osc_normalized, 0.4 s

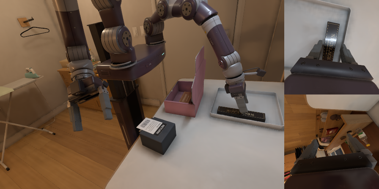R 163 -512 268, 48 -53 -70, 86 44 26, 94. L 558 -42 66, 35 -3 -94, -7 -100 0, 59. Base. Camera 479 -696 502, -50 72 -48, 86 47 -18

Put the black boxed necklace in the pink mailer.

[0.004, 0.000, -0.001, 0.000, 0.000, 0.000, -1.00, 0.051, 0.001, -0.204, 0.000, 0.000, 0.000, -0.26, 0.000, 0.000, 0.000]
